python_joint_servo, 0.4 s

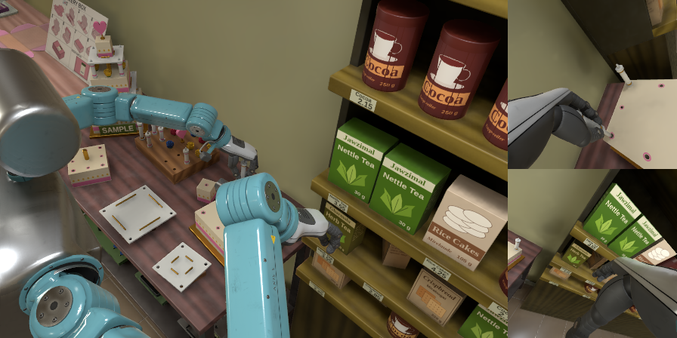R joints 126 76 -75 128 84 -97 59, 449 -330 397, 0 0 -100, 98 -18 0, 96, tips 15 -12 123, 21 106 124, 4 106 125. L joints 84 30 -75 87 53 -60 32, 637 94 144, 0 0 -100, -89 46 0, 4, tips 16 -36 124, 24 -55 125, 6 -55 125. Torso joints 187. Base. Camera 112 -629 1007, 45 58 -68, 81 -59 3
right.servo_j([2.205, 1.334, -1.315, 2.242, 1.469, -1.700, 1.037])
right.gripper.move(0.096)
right.move_thumb(0.015, -0.012, 0.123)
right.move_index(0.021, 0.106, 0.124)
right.move_middle(0.004, 0.106, 0.125)
left.servo_j([1.458, 0.520, -1.315, 1.522, 0.933, -1.054, 0.556])
left.gripper.move(0.004)
left.move_thumb(0.016, -0.036, 0.124)
left.move_index(0.024, -0.055, 0.125)
left.move_middle(0.006, -0.055, 0.125)
torso.move(0.187)
base.move(0.000, 0.000, 0.000)

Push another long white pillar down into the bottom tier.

left.servo_j([1.426, 0.539, -1.317, 1.550, 0.877, -1.012, 0.583])
left.gripper.move(0.000)
left.move_thumb(0.016, -0.051, 0.119)
left.move_index(0.022, -0.048, 0.122)
left.move_middle(0.005, -0.046, 0.120)
